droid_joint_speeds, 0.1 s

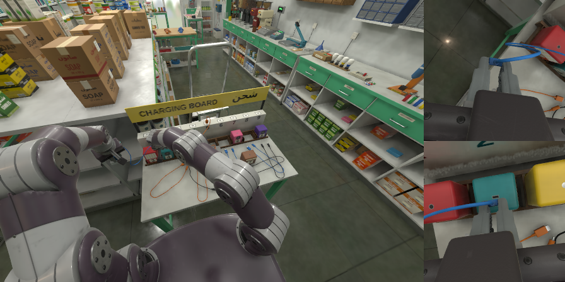R joints -33 45 29 50 -30 33 54, 608 94 129, 50 0 -86, 1 -100 0, 11. L joints 10 5 36 87 -14 32 29, 510 294 234, 33 18 -93, 48 -88 0, 16. Torso joints 701. Base. Camera 18 -21 775, 64 -19 -74, -29 -96 0

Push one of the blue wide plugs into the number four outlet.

[0.01, 0.06, -0.02, -0.04, 0.01, 0.00, -0.02, 0.99, 0.00, 0.00, 0.00, 0.00, 0.00, 0.00, 0.00, 1.00, 0.000, 0.000, 0.000, 0.00]
